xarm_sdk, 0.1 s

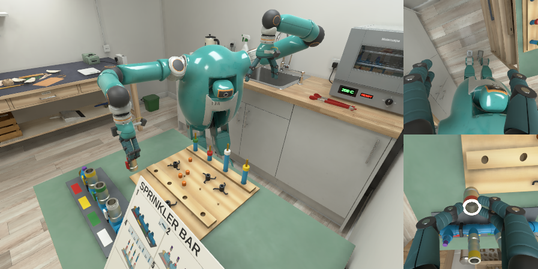R 436 -529 124, 0 0 -100, 93 37 0, 23, tips 0 -20 145, 12 20 146, -12 20 146. L 325 97 330, 0 0 -100, 0 -100 0, 126, tips 0 75 145, 12 -74 147, -12 -74 147. Base. Camera 1146 -512 635, -79 31 -53, 35 94 2
right.set_servo_cartesian([436.5, -528.9, 124.5, -179.9, -0.1, 111.7])
right.set_gripper_position(152)
right.move_thumb(0.0, -20.0, 144.6)
right.move_index(11.5, 19.5, 145.7)
right.move_middle(-11.5, 19.9, 146.4)
left.set_servo_cartesian([325.0, 97.4, 330.4, 179.9, 0.1, 0.0])
left.set_gripper_position(850)
left.move_thumb(0.0, 75.1, 145.4)
left.move_index(11.5, -74.0, 146.6)
left.move_middle(-11.5, -74.0, 146.6)
base.move(0.0, 0.0, 0.0)

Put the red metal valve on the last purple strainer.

right.set_servo_cartesian([425.4, -575.0, 148.5, -179.9, -0.1, 107.2])
right.set_gripper_position(49)
right.move_thumb(0.0, -7.0, 139.6)
right.move_index(11.5, 10.5, 142.7)
right.move_middle(-11.5, 7.9, 142.4)
left.set_servo_cartesian([324.8, 97.0, 330.1, 179.9, 0.1, 0.0])
base.move(0.2, 0.1, 0.0)
